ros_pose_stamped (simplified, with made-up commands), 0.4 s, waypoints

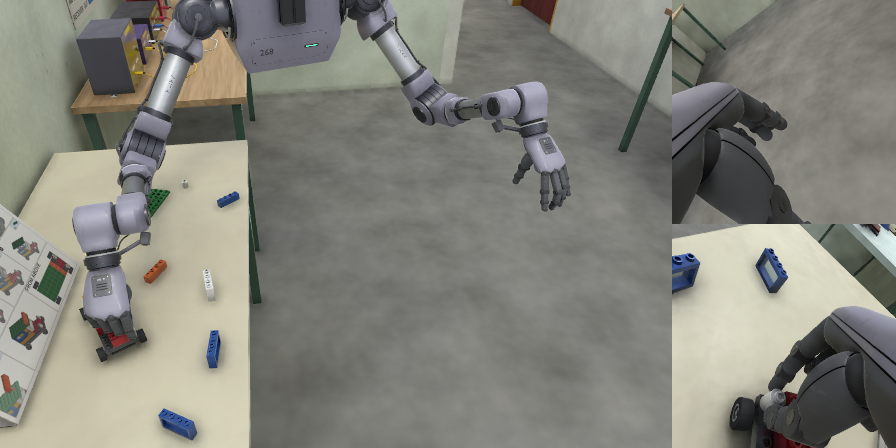R 567 -530 52, 0 0 -100, 99 -13 0, 4, tips 15 33 124, 21 59 126, 5 45 63, -12 43 56, -28 40 51. L 593 425 134, 0 0 -100, -100 0 0, 96, tips 15 12 123, 26 -105 124, 5 -106 125, -16 -106 122, -40 -102 103. Base. Camera 1337 -411 846, -72 31 -62, 40 92 0
right_pose: {position: {x: 0.5675, y: -0.5303, z: 0.0520}, orientation: {x: -0.751, y: -0.660, z: -0.001, w: 0.000}}
right_gripper: {position: 0.0037}
right_thumb: {thumb_x: 0.0147, thumb_y: 0.0332, thumb_z: 0.1240}
right_index: {index_x: 0.0214, index_y: 0.0585, index_z: 0.1257}
right_middle: {middle_x: 0.0050, middle_y: 0.0453, middle_z: 0.0630}
right_ring: {ring_x: -0.0118, ring_y: 0.0430, ring_z: 0.0559}
right_little: {little_x: -0.0278, little_y: 0.0404, little_z: 0.0509}
left_pose: {position: {x: 0.5926, y: 0.4247, z: 0.1338}, orientation: {x: -0.707, y: 0.707, z: 0.000, w: 0.000}}
left_gripper: {position: 0.0960}
left_thumb: {thumb_x: 0.0150, thumb_y: 0.0120, thumb_z: 0.1231}
left_index: {index_x: 0.0259, index_y: -0.1054, index_z: 0.1244}
left_middle: {middle_x: 0.0050, middle_y: -0.1062, middle_z: 0.1253}
left_ring: {ring_x: -0.0161, ring_y: -0.1063, ring_z: 0.1217}
left_little: {little_x: -0.0397, little_y: -0.1020, little_z: 0.1032}
base: {forward: 0.0000, left: 0.0000, turn_left: 0.000}

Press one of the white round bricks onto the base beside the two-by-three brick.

right_pose: {position: {x: 0.5666, y: -0.5308, z: 0.0508}, orientation: {x: -0.752, y: -0.660, z: 0.000, w: 0.001}}
right_gripper: {position: 0.0063}
right_thumb: {thumb_x: 0.0145, thumb_y: 0.0310, thumb_z: 0.1241}
right_index: {index_x: 0.0215, index_y: 0.0607, index_z: 0.1259}
right_middle: {middle_x: 0.0050, middle_y: 0.0454, middle_z: 0.0630}
right_ring: {ring_x: -0.0117, ring_y: 0.0431, ring_z: 0.0559}
right_little: {little_x: -0.0276, little_y: 0.0405, little_z: 0.0509}
left_pose: {position: {x: 0.5923, y: 0.4247, z: 0.1339}, orientation: {x: -0.707, y: 0.707, z: 0.000, w: 0.001}}
base: {forward: -0.0001, left: 0.0001, turn_left: 0.000}
